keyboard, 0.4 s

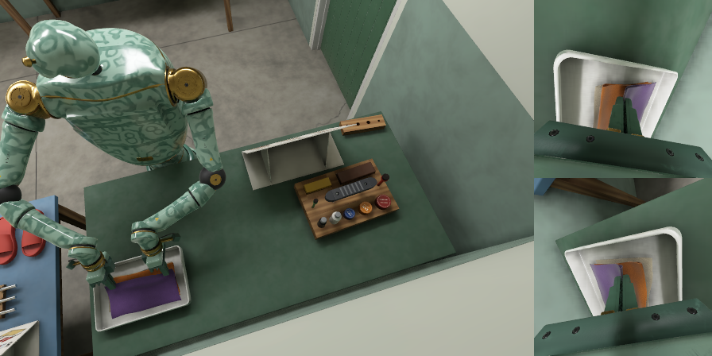R -572 1160 67, 14 85 -50, -24 52 82, 2. L -381 1157 115, 14 85 -51, 23 -53 -82, 2. Base. Camera 2000, 0 92 39, 100 0 0

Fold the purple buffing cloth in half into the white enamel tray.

R> a1 f4 w4 x2 L> a2 f4 w5 x2
